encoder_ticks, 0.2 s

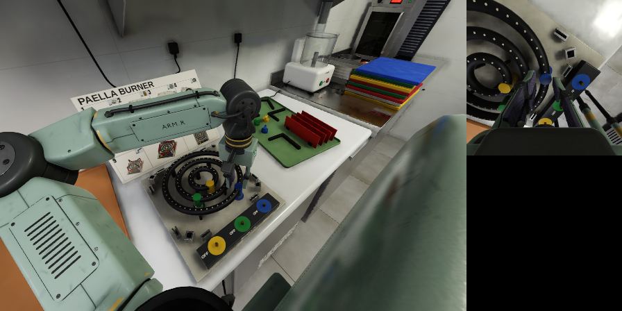R joints -18 108 71 126 -116 -94 -52, 455 -270 90, -1 0 -100, -87 -50 1, 31. Torso joints 615. Base. Head -40 43. Camera 219 -54 488, 56 -47 -68, -64 -76 0
1839,3272,2850,3480,730,974,1462,31,615,0,0,2048,1591,2537

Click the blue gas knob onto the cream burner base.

1818,3271,2833,3447,722,946,1507,27,615,0,0,2048,1591,2537
